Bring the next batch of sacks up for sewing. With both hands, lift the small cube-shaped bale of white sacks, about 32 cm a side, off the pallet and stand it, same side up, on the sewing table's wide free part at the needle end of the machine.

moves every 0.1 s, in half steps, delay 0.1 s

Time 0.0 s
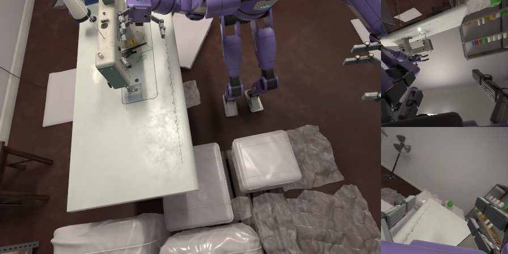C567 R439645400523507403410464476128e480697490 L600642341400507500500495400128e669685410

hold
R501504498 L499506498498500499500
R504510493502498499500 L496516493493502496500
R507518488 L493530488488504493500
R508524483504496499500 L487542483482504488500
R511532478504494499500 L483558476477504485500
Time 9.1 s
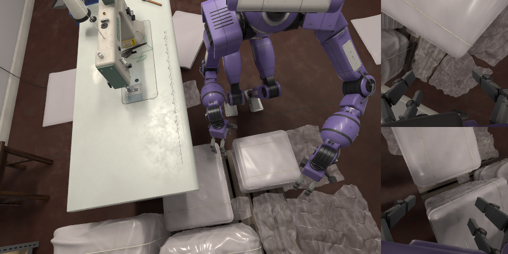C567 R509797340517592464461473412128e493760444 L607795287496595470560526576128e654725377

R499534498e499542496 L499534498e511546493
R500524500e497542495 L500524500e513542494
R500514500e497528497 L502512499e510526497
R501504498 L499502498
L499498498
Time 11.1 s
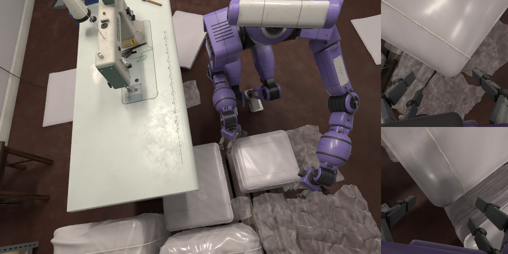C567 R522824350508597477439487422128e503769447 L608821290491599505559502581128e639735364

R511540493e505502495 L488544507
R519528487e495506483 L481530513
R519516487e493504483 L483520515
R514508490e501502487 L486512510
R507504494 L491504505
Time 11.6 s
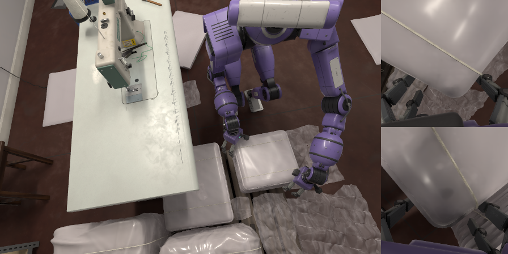C567 R526831347508597477439486422128e503770444 L605828292491600504559502581128e635738365

hold
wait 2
R503500497 L490500501
R507500494 L485500504
R512500493 L481500507
R518500489 L476502511
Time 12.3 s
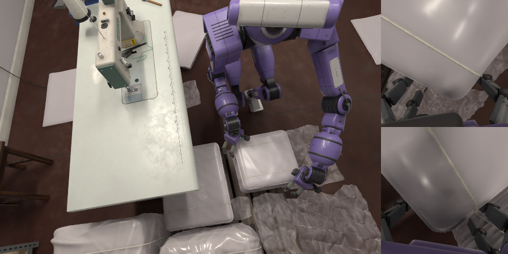C567 R526831346508597477439487422128e503770443 L605829293492600504560502580128e635738365

R521500486 L472502512
R526500483 L467502515
R532498479 L463502518
R533498477 L460502519
R535498476 L458502522
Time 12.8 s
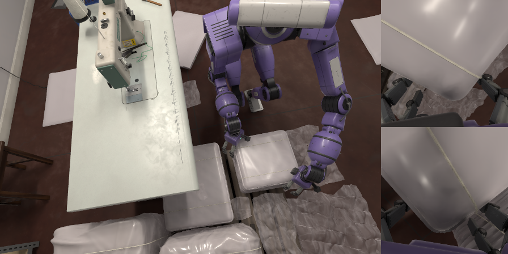C567 R526831346506597478439487422128e504770442 L604829293494600502560502580128e636739366

hold
R537496476 L458500522
R535490476 L458494522
R535480476 L458484520
R535466476 L457470518
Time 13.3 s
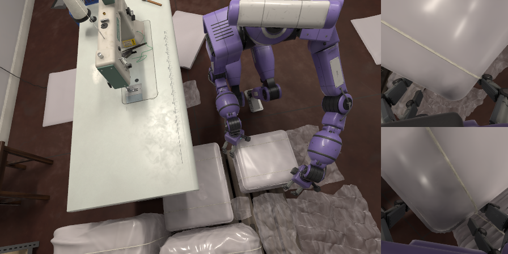C567 R526831346506598479440486421128e504770442 L605828294494600502560502580128e638739367

R537450476 L455454516
R539432475 L456438512
R539420469491498490500 L459432517505496509500
R536422465491494488500 L463434522505492511500
R533422460491490488500 L467436530507488511500
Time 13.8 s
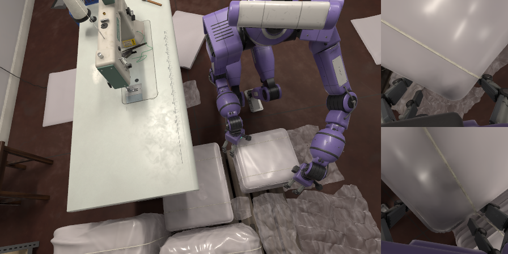C567 R525824346504598481441486420128e505771440 L605820295495600501558502582128e644737369

R527422455491486488500 L466434536506484509500
R525424448491482488500 L470436541505480509500
R524432442491478488500 L469446548505476511500
R525444439490476486500 L470452550505476511500
R527450439492476486500 L466458551505476511500
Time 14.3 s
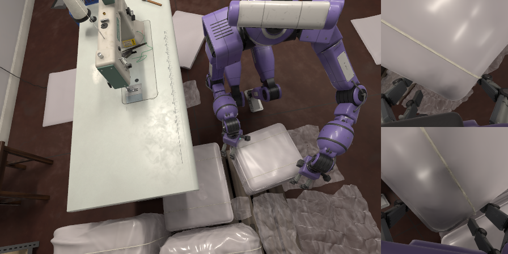C567 R522813339507598482455487412128e499772430 L609810302495600499544503590128e653736375

R532454442493478488500 L464464549505478511500
R535460447493482488500 L458472544505482511500
R538468455492486486500 L454476535503488512500
R540470464492492486500 L452480529504492514500
R543470476492498486500 L452478521504498514500
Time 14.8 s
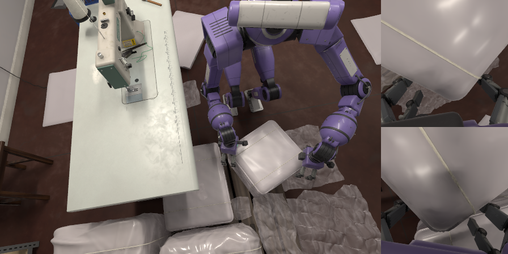C567 R519810327511598485477488403128e492772416 L612807312495600498521503598128e661738385

hold
hold
hold
R544468488
R544464488 L450470505
R542458489 L452464505
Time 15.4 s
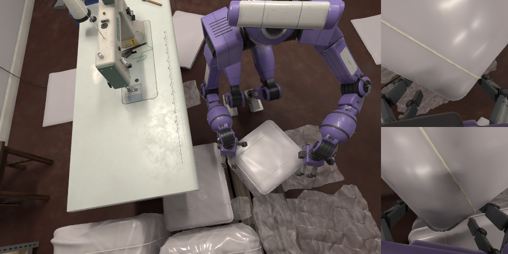C567 R519810327512598485479488403128e491772415 L612807314495600498518503598128e661738386

R542450487 L452456505
R542444487 L453448504
R541440489 L453444504
R540436487494504487500 L454444506
R540440485 L454448506
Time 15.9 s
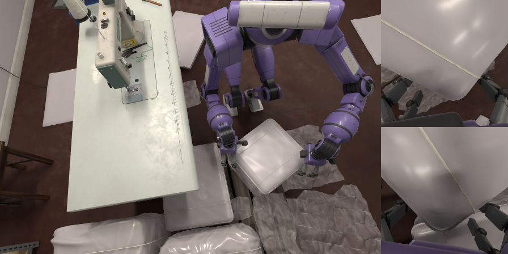C567 R519803326512598485479488403128e491771413 L612800314495600498518502598128e663736385

R540448487 L454454506
R539458490 L454462506
L454468506
hold
hold
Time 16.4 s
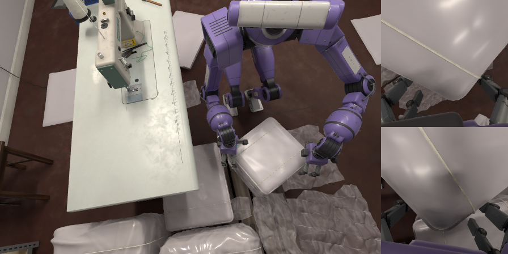C567 R519800326512598485479488403128e492771411 L612797313495600498518502598128e663735384

R539468492
R539464492 L454468506
R539458490e536494495 L454460506e489488489
R541450489e543484497 L453452504e487476491
R541442489e541474497 L453444504e485468492
R539436490493504488500e541466497 L454440506e484462494
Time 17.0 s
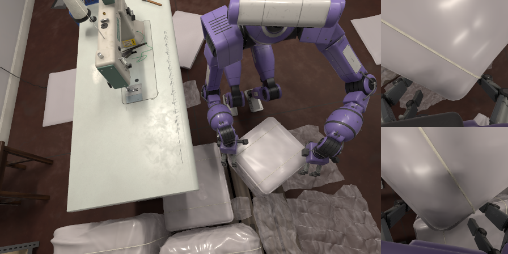C567 R519797326512598485479488403128e495768412 L612794313495600498518503598128e663730385

R539428490e541460497 L454434506501508512500e484454494
R541422489e540458495 L454426506e486450493
R541418489e539456492 L454422506e485450492
R539420490e537456492 L453424504e483452492
R539426490e536456495 L454430506e484454494
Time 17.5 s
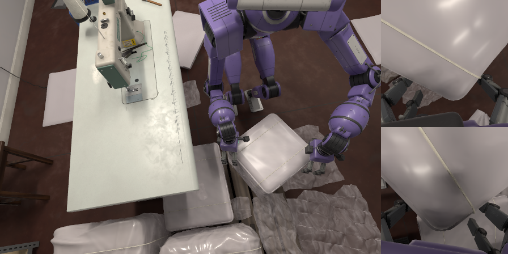C567 R519784326512598484479487403128e499756412 L612781313495600498518503598128e661717386

R539432490e532456496 L454436506e484456494
R539428490e531456494 L454434506e484454494
R539426490e533456493 L454432506e486454493
R541430491e532458496 L454434506e486456493
R541432491e532458496 L454436506e486458493
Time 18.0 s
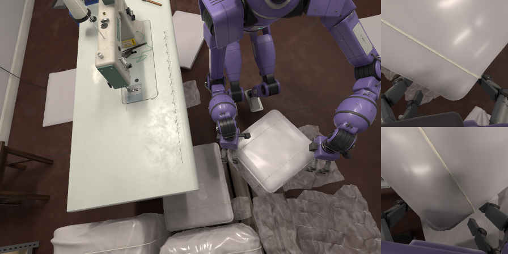C567 R519772326512598484479487403128e502743413 L612769313495600498518503598128e660704387

R539432490e531458494 L454436506e486458493
R539428490e531458492 L453432504e486458493
R539430490e529460494 L454432506e486458493
R539430490e529460494 L454434506501508510500e485458492
R539428490e531460492 L453432504e487458491
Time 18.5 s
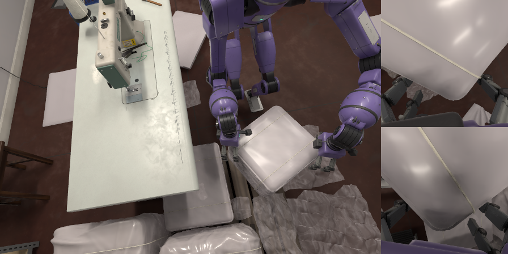C567 R519761326512598484479487403128e504732413 L612758313495600498517503598128e658692388

R539428492e531460492 L453434504e487458491
R539430492e529460492 L453434504e487458491
R539434492e529460494 L454436506e486460493
R539430490e531458492 L454432506e488460493
R539428490e531458492 L454432506e488458493
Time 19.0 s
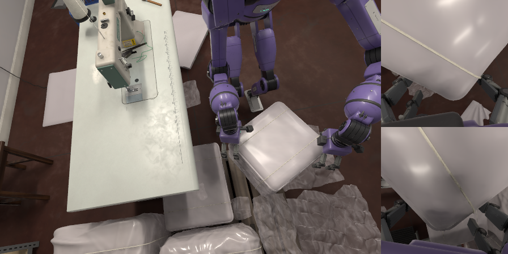C567 R519750326512598484479487403128e506721413 L612747313495600498517503598128e657681388

R539426490e531458492 L453432504e487456491
R539426492494504487500e531458492 L453430504e487456491
R539426490e531458492 L453428504e487456491
R539428492e531456492 L454430506e488456493
R539428492e531454492 L454432506e488456493
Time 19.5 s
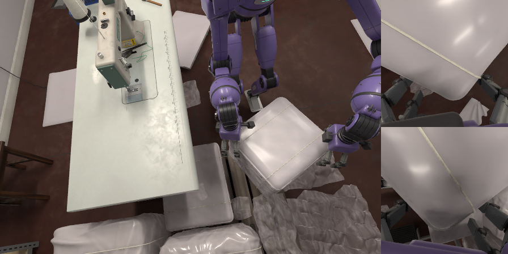C567 R519738325513598484479487403128e509710413 L612735313495600498517503598128e656669389

R539426492e533454491 L453430504e486454493
R539428490e531454492 L453432504e486454493
R539430492e529452494 L452434507e486456493
R537430492e532452496 L452432507e484454494
R539426492e533450493 L454430506e484452494
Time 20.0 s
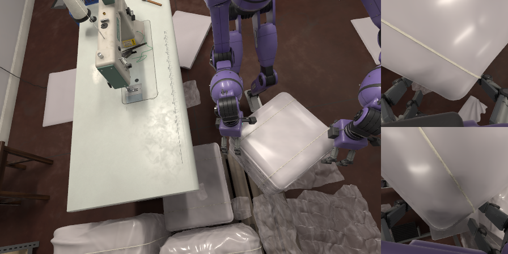C567 R519727325513598484479487403128e511697414 L612724313495600498517503598128e655657389

R539428492e534448495 L454432506e484452496
R538434494e534448497 L453438509e481454497
R538440494e533448499 L453444509e479454497
R538446494e533450499 L452450507e477458498
R538454494e532462497 L452458507e478472496
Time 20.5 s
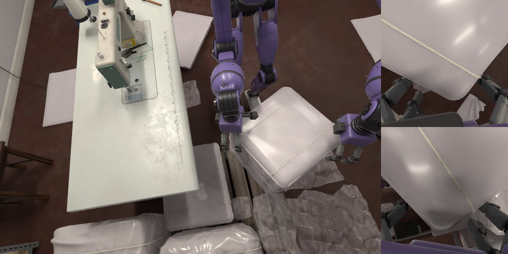C567 R519717325513598484479487403128e514687415 L612715313495600498517503598128e653647391

Re534478495 L453470509503508512500e484488494
R540472495497504488500 L455476510
L454474506
hold
hold
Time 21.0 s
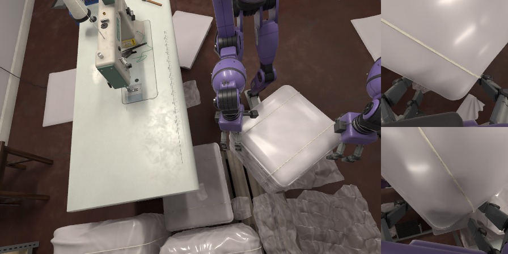C567 R519716326512598485478488403128e517682416 L612714314495600499517502599128e651643391

hold
hold
hold
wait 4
R534464489495500489500 L451468509501506512500
R529462486495498489500 L446466515501504512500
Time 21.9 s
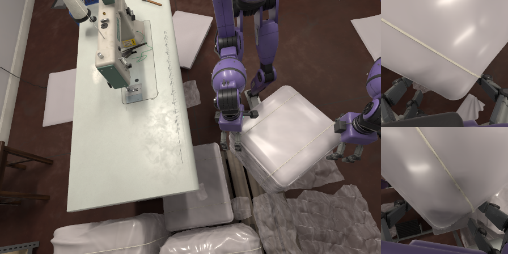C567 R519716326512598485478488403128e517682416 L612713314495600499517502599128e651643391

R523462484494494487500 L439466520501502512500
R518460483494492487500 L434464526501500512500
R513458480495490489500 L429462529501498510500
R510456477495488489500 L425458530501496510500
R508458477495488489500 L422458533501496512500
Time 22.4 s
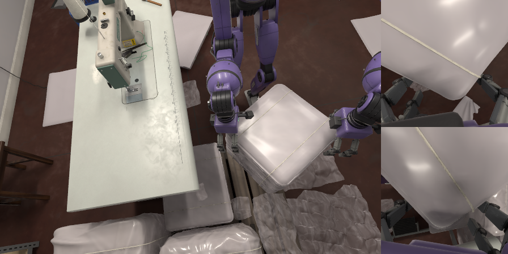C567 R513714323514598486487488402128e510681411 L607711319496600498508502600128e652646395

R509458479495488489500 L422458533499496513500
R509458481495488489500 L422458533499496513500
R509458481497488488500 L422458533499496513500
R511460480497488488500 L422458533501496512500
R511458480497488488500 L421458531499496513500
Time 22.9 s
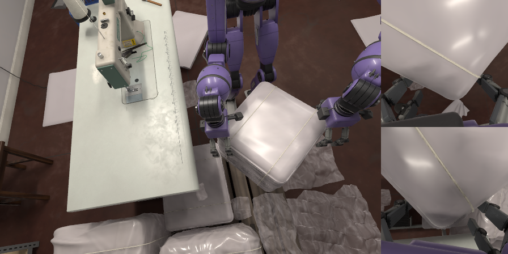C567 R505711319516598488501488401128e503679404 L599708329496600497493503600128e652649398

R512460482497488488500 L420458532500496515500
R512460484497490488500 L419458530500498515500
R517462487497492490500 L424458525497500513500
R522462488497494490500 L431460521497502513500
R527468493499496490500 L438462515497504513500
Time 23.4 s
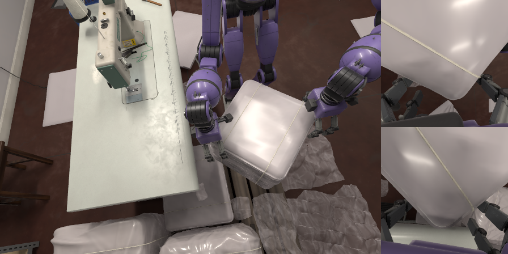C567 R498708315518598490513487402128e497677400 L590706336497600496481503598128e650652400

R530470496501498489500 L442464509497506513500
L449466503
R537472500
R540472502499504488500
hold
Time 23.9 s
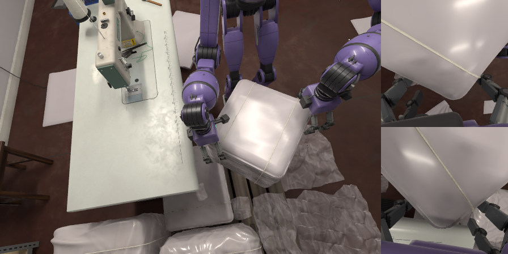C567 R496707314518598491517488402128e495676398 L587705339497600497477502597128e649654400

R539474500e512496493
Re484494496
R537474500499504490500e454492498
R538474502e439486498
R538472502e437480496
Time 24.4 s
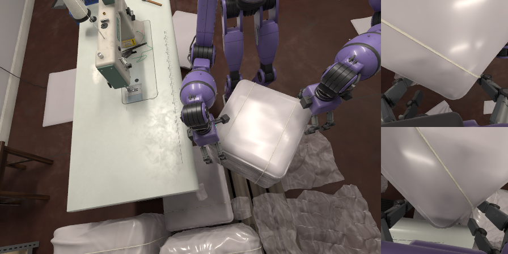C567 R496707313518598490517487402128e483674399 L587705339497600497477502597128e649654400

Re436474492
Re435470490
Re437466488
Re438458486
Re440452483
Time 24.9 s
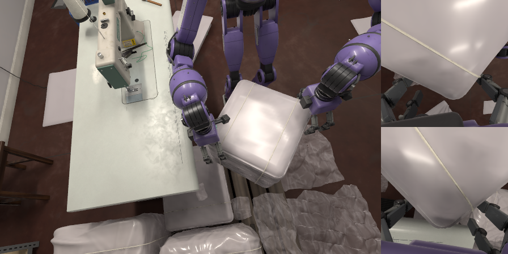C567 R496707313517598490517487402128e462665399 L587705339497600497476502597128e649654400

Re443448480
Re449446479
R540470504e468460482
L458466497
hold
